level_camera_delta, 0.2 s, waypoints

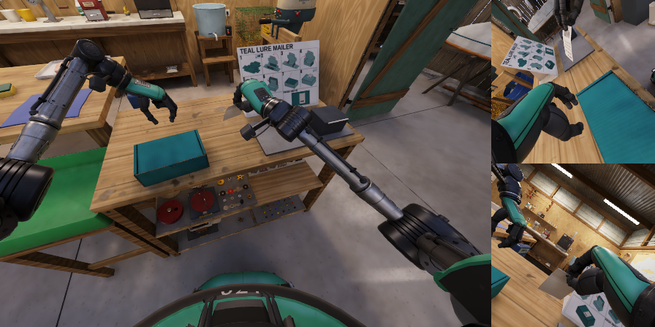R -20 275 472, -40 66 63, -35 -75 57, 0, tips 15 42 123, 22 52 126, 6 52 124, -10 43 56, -22 42 51. L -283 339 478, 0 100 -1, -92 0 -39, 36, tips 15 -21 124, 24 -72 125, 6 -72 126, -10 -40 66, -22 -39 59. Base. Head -3 46. Camera 496, 0 77 64, 100 0 0

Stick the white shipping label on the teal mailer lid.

R445508484507504503500t502515494i498489496m499492496r500500500l501500500 L500500500500500500499t500500500i500500500m500500500r500500500l500500500 B500500500
